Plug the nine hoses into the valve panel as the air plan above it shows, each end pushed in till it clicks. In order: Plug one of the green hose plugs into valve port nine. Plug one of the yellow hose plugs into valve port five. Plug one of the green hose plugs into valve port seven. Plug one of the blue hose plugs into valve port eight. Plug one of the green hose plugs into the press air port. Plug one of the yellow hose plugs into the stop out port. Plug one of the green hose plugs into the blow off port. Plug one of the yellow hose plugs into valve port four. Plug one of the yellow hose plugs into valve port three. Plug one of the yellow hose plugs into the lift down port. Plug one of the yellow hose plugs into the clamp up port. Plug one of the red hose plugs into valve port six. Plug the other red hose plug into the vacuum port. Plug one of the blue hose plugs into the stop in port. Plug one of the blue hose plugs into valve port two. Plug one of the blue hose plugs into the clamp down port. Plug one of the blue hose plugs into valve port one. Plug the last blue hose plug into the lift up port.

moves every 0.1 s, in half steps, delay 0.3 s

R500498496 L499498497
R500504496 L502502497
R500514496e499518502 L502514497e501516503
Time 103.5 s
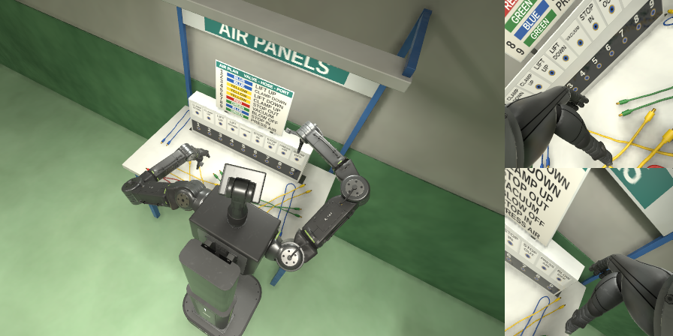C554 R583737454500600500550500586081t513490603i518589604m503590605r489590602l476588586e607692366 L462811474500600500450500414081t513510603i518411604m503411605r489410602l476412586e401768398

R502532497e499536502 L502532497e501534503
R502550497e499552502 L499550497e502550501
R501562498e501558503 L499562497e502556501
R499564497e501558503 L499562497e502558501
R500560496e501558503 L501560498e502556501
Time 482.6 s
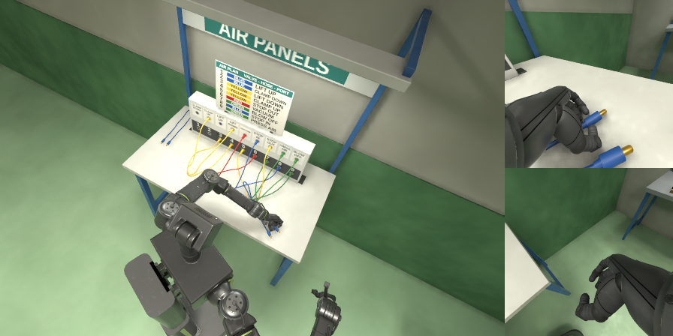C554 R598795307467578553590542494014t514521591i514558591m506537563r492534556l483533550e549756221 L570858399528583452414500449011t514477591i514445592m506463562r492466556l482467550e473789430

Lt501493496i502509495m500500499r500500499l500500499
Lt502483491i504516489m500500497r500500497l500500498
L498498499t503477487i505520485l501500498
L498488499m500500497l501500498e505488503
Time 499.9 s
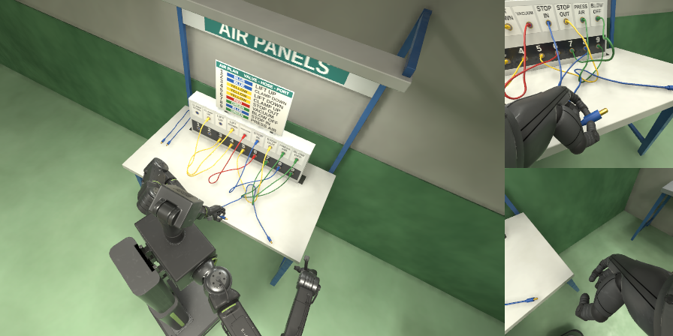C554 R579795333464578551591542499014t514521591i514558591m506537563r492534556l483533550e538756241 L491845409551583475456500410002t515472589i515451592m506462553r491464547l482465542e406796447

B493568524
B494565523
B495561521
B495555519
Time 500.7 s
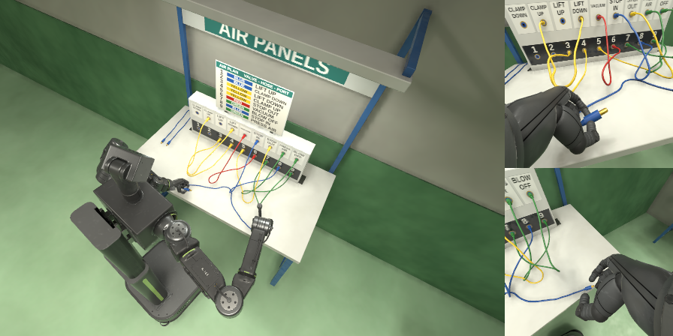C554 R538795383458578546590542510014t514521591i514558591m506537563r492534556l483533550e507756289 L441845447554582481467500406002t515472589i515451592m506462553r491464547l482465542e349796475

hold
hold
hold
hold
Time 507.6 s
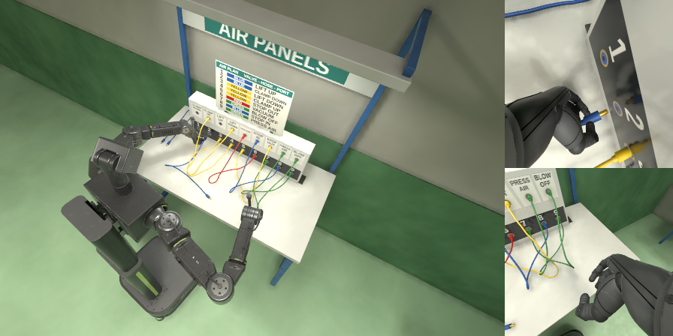C554 R526795394457578545590542513014t514521591i514558591m506537563r492534556l483533550e498756299 L459841542591541509542412478002t513472590i515451591m506462553r491464547l482465542e369785490

L498496499
hold
hold
hold
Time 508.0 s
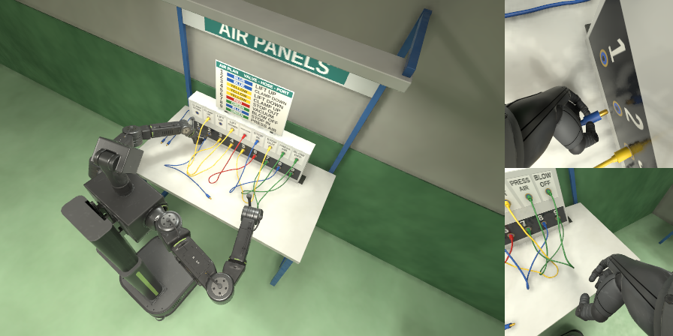C554 R526795394457578545590542513014t514521591i514558591m506537563r492534556l483533550e498756299 L459841542591541509542412478002t514472590i515451591m506462553r491464547l482465542e369785490

hold
hold
hold
hold
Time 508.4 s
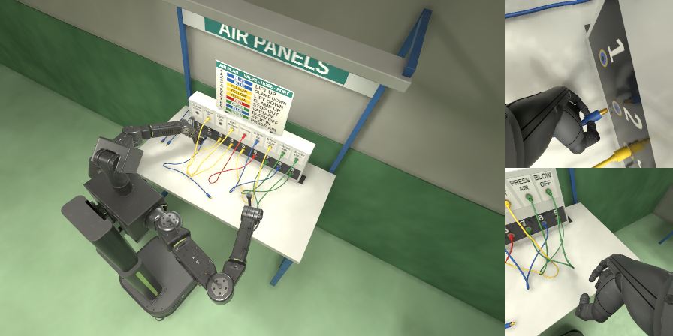C554 R526795394457578545590542513014t514521591i514558591m506537563r492534556l483533550e498756299 L459841542591541509542412478003t515472589i515451591m506462553r491464547l482465542e369785490

hold
hold
hold
hold
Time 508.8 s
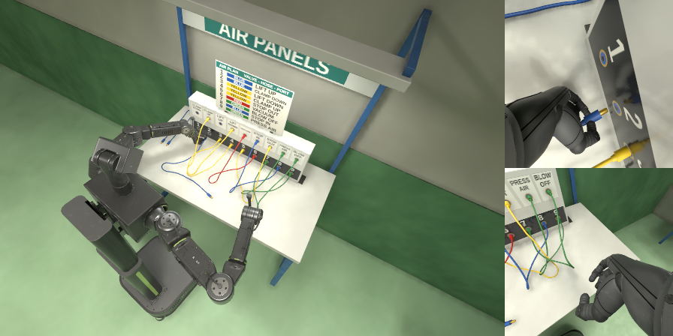C554 R526795394457578545590542513014t514521591i514558591m506537563r492534556l483533550e498756299 L459841542591541509542412478003t515472589i515451591m506462553r491464547l482465542e369785490

hold
hold
hold
hold
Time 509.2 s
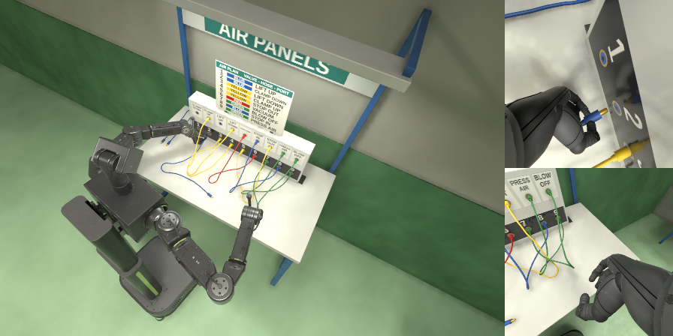C554 R526795394457578545590542513014t514521591i514558591m506537563r492534556l483533550e498756299 L459841542591541509542412478003t515472589i515451591m506462553r491464547l482465542e369785490

hold
L500500500
L503500502
L507502504
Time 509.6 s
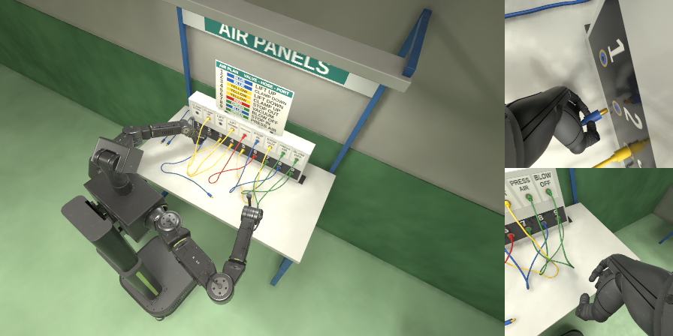C554 R526795394457578545590542513014t514521591i514558591m506537563r492534556l483533550e498756299 L459841542591541509542412478003t515472589i515451591m506462553r491464547l482465542e369785490

L509502505
L508502507
L508500507
L506500510t502480487
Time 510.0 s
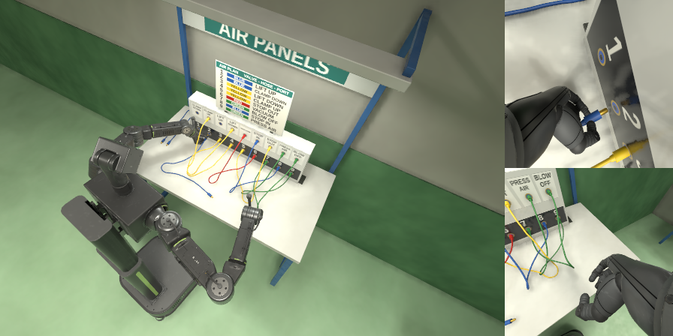C554 R526795394457578545590542513014t514521591i514558591m506537563r492534556l483533550e498756299 L460841542591541509542412478003t515472589i515451591m506462553r491464547l482465542e370786490

L505500512
L505500512
L504498509
hold
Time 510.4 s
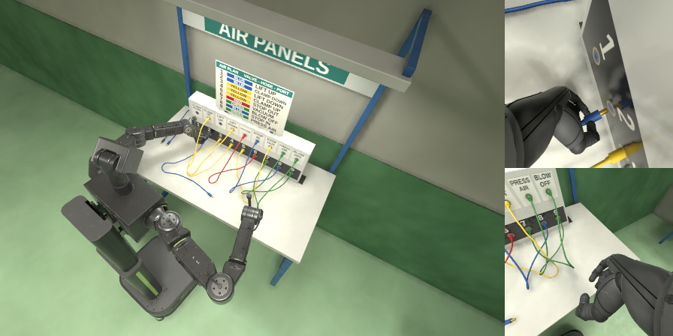C554 R526795394457578545590542513014t514521591i514558591m506537563r492534556l483533550e498756299 L461841544591541509541412478003t515472589i515451591m506462553r491464547l482465542e373786489

L497498498
hold
hold
hold
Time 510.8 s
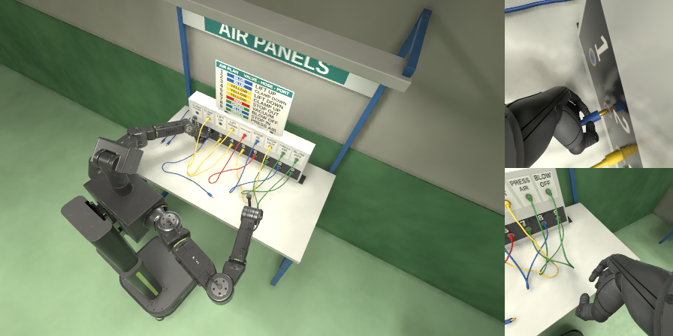C554 R526795394457578545590542513014t514521591i514558591m506537563r492534556l483533550e498756299 L462842545591541509542412478002t514472589i515451591m506462553r491464547l482465542e376786489

hold
L498498499
hold
L496498495
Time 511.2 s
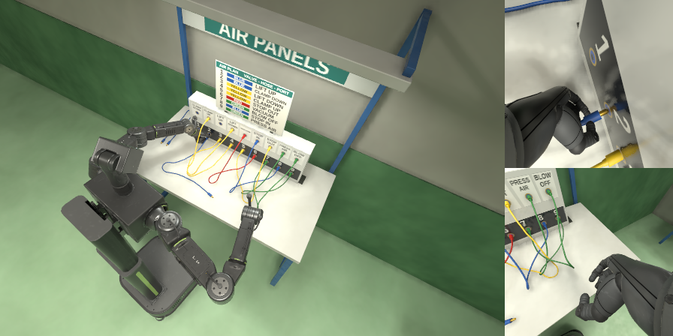C554 R527795394457578545590542513014t514521591i514558591m506537563r492534556l483533550e498756299 L462842545591541509542412478003t514472589i515451591m506462553r491464547l482465542e375786489

L494498494
L491498495
L492496498
L496496503
L500496504
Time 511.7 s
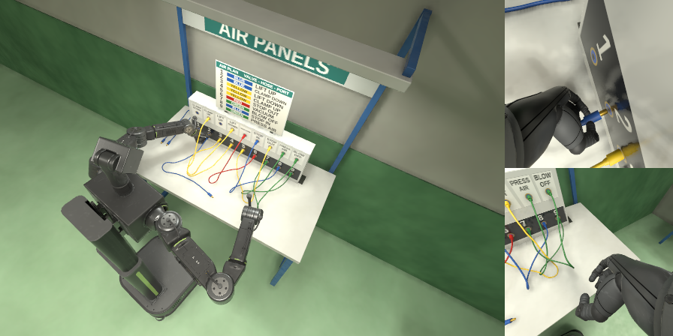C554 R527795394457578545590542513014t514521591i514558591m506537563r492534556l483533550e498756299 L462842544591541509542412478003t514472589i515451591m506462553r491464547l482465542e374786489

L502498508
L502498508
L501498507
hold
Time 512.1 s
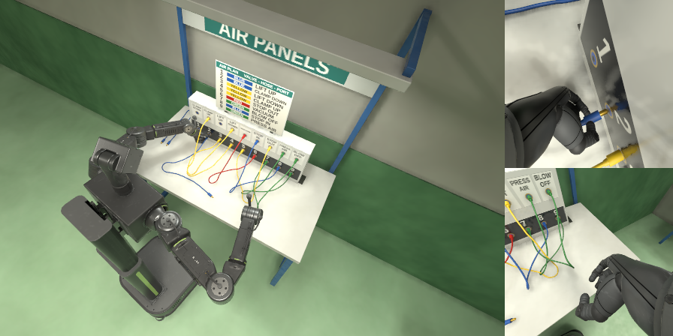C554 R526795394457578545590542513014t514521591i514558591m506537563r492534556l483533550e498756299 L462841545591541509542412478003t514472589i515451591m506462553r491464547l482465542e374786489

hold
hold
hold
L498496503
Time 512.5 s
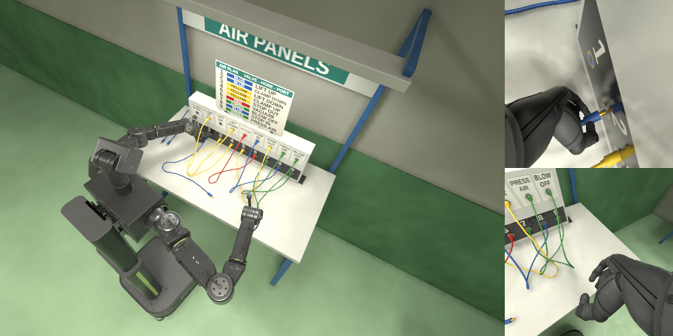C554 R526795394457578545590542513014t514521591i514558591m506537563r492534556l483533550e498756299 L462841546591541509542412478003t514472589i515451591m506462553r491464547l482465542e376786489

L496494507
L494492510
L493490512
L496492511t505478487i505522484
L498494512
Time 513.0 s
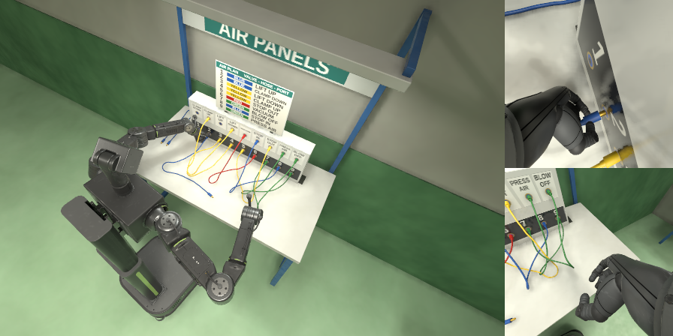C554 R526795394457578545590542513014t514521591i514558591m506537563r492534556l483533550e498756299 L462841546591541509542412478002t513472589i515451591m506462553r491464547l482465542e376786489

hold
L499494506
hold
hold
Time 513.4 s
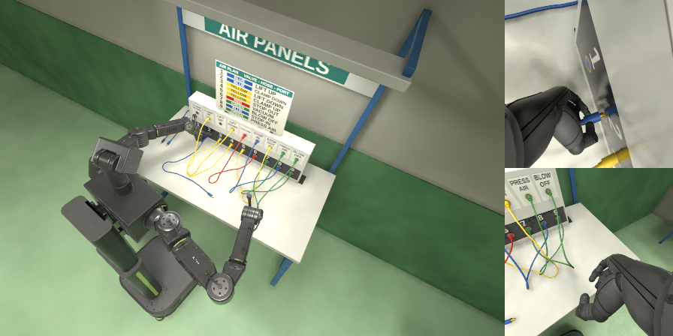C554 R527795394457578545590542513014t514521591i514558591m506537563r492534556l483533550e498756299 L461840548591541509542412478002t513472590i515451592m506462553r491464547l482465542e377785489

L499496502t505479487i505521484l500500501
L499496497t504487494i503513492m500501503r500501503l500500502
L498498492t502499499i500501498m500501507r501502507l501502505
L494498485t502504500i500495499m499499507r500501505
L493498480t501504501i499495499m499500505l500501503
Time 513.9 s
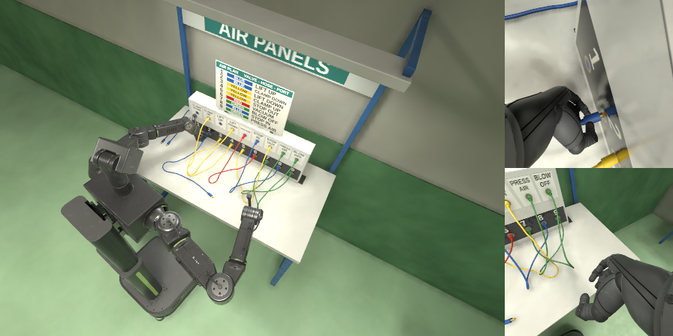C554 R527795394457578545590542513014t514521591i514558591m506537563r492534556l483533550e498756299 L461840548591541509542412478002t513471590i515451592m506462553r491464547l481465543e377785489

L490500476t501504501i500496500m500501503r500500502l500501503
Lt500501500i500498500m500501502l500500503
L494500490i500501500l500500504
Li500501500r500500502l500500502
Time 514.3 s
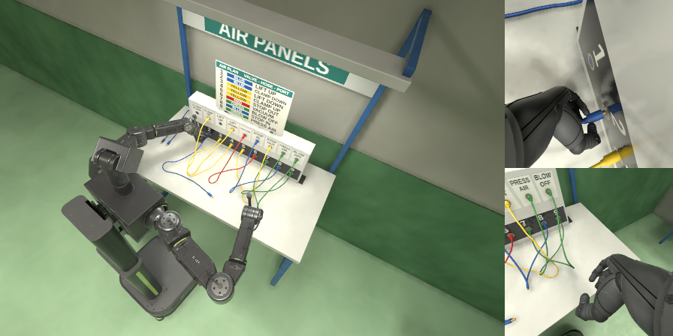C554 R527795394456578545590542513014t514521591i514558591m506537563r492534556l483533550e498756299 L461840546591541509542412478008t515475590i515446591m505463561r491465553l482467547e375785489

Lt500497500i500502500r500501502l501500500
Lt500495500i501505500r500501501
Lt500496500l500500499
Li500505500
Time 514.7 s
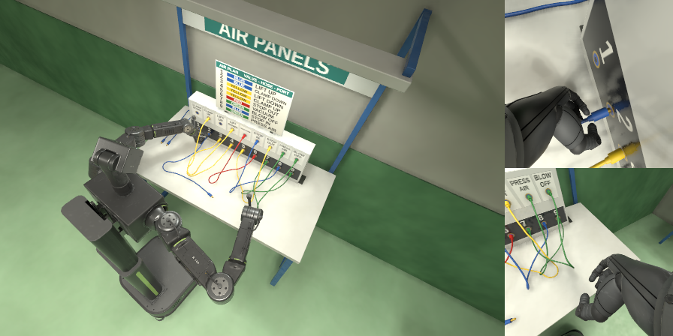C554 R526795394457578545590542513014t514521591i514558591m506537563r492534556l483533550e498756299 L461841544591541509542412478008t515476590i515446592m505464562r492466555l482467551e372786490

Li500505500
Lt500499500i500505500
Lt500502500i500501499
Lt501495497i502507496m500500499r500500499l500500499
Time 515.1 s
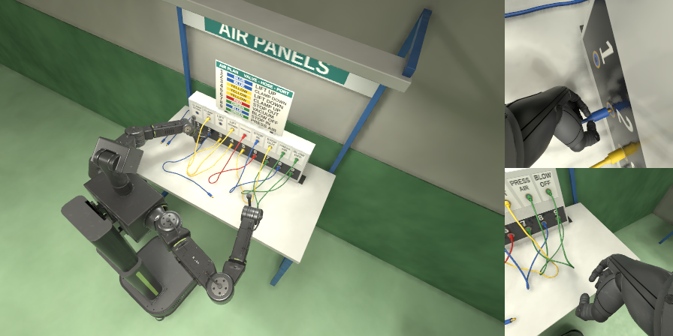C554 R526795394457578545590542513014t514521591i514558591m506537563r492534556l483533550e498756299 L460840544591541509542412478002t515471590i515451592m505464562r492467555l482467550e372786490

Lt501489495i502512493m500500497r500500498l501500498
Lt501492497i502509496r500500497
Lt500492496i500509495m500500497l501500498
L502496505t501490495i500511493m500500497r500500498l501500498
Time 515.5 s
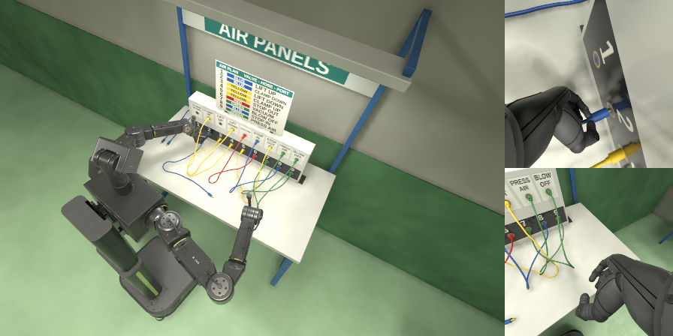C554 R526795394457578545590542513014t514521591i514558591m506537563r492534556l483533550e498756299 L460841544591541509542412478000t515471589i516453591m505464562r492467555l482467550e372786490

L504496509t501488494i501513492r500500498
L505496512t501492497i502509496m500500497r500500498l500500498
L507496516t501491496i502510495r500500498l500500498
L509496521t501489494i502512493m500500498r500500498
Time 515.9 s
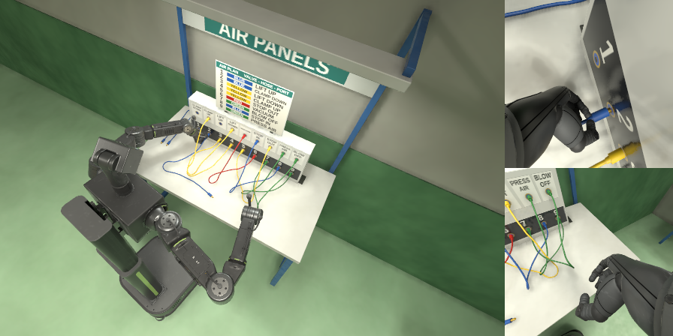C554 R526795394457578545590542513014t514521591i514558591m506537563r492534556l483533550e498756299 L461841544591541509542412478000t515470590i516454591m505464557r492467552l483467547e372786490

L511496525t501487493i501514491m500499498r500499498l500500498
Lt502486492i503515490l500499498
Lt503484491i504517489
Lt503483491m500499499r500499499
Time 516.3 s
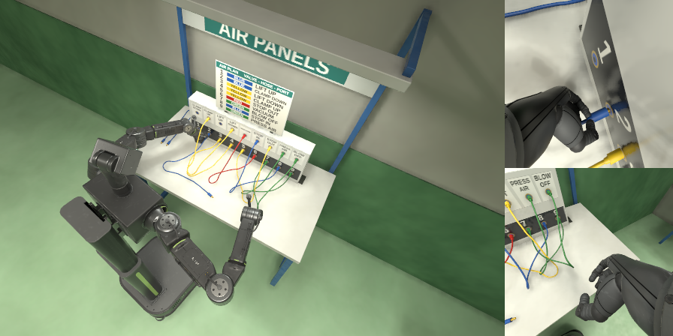C554 R526795393457578545590542513014t514521591i514558591m506537563r492534556l483533550e498756299 L461841545591541509542412478000t514469589i516454591m505464555r492467549l482467545e375786489

Li504517489l500499499
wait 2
L502496505t502486492i503515490m500500501r499499500l500500501
L494494499t501495497i501505496m500501504r500500502l500500502
L489492499t500506501i499493500m500501507r500501504l501502505
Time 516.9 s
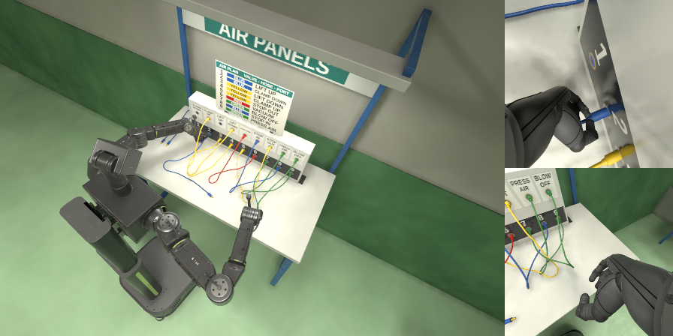C554 R526795393457578545590542513014t514521591i514558591m506537563r492534556l483533550e498756300 L461840546591541509542412478000t514469589i516453591m505462553r492465548l482465543e376786489

L482492499t500511502i499489500m500501507r500501507l500501504
L470488497t500512503i499489501l500501503
L458484490t500507501m500500503l500500503
L446484470t500502499i500498500e426492509
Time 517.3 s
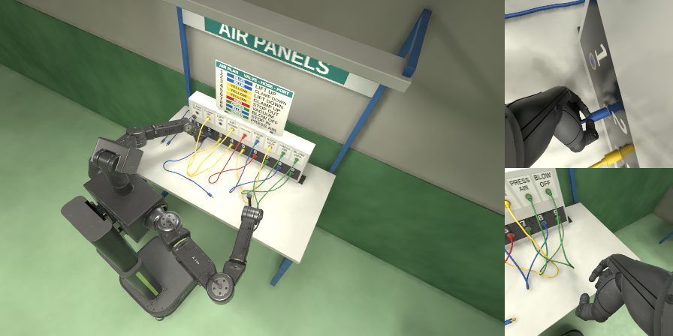C554 R527795394456578545590542513014t514521591i514558591m506537563r492534556l483533550e498756300 L461840546591541509542412478000t514470589i515452591m505463557r492465550l482466545e374786490

L438486447498502499500t500499499i500501500r500500501e408488508
L435486424499506502500
L432480413503512504500
L433468412508526511500
